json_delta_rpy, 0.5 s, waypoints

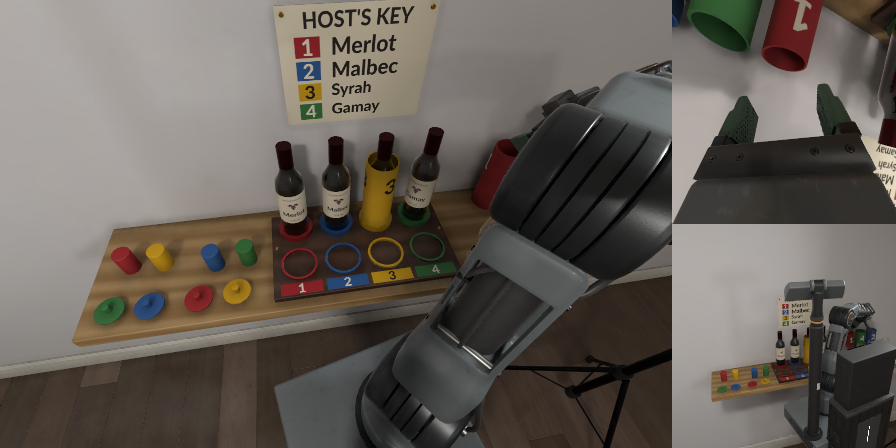R 362 -412 238, 67 -13 -73, -21 91 -36, 74. Base. Camera 11 139 592, 59 -23 -77, -36 -93 0

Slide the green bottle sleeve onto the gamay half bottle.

{"arm": {"position": {"x": -20.4, "y": -92.0, "z": -30.4}, "rotation": {"roll": 21.6, "pitch": 1.5, "yaw": -24.4}}}
